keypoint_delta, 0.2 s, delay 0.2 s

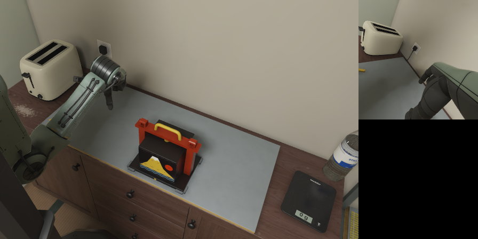R -205 763 837, -2 100 5, 1 -5 100, 58, tips 19 3 150, 19 108 150, 8 52 90, -13 49 79. Base. Camera 1798, 5 72 69, 100 -7 0

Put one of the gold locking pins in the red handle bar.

R454532515501499515490500483t500509497i503483482m500500500r500500500 B500500500
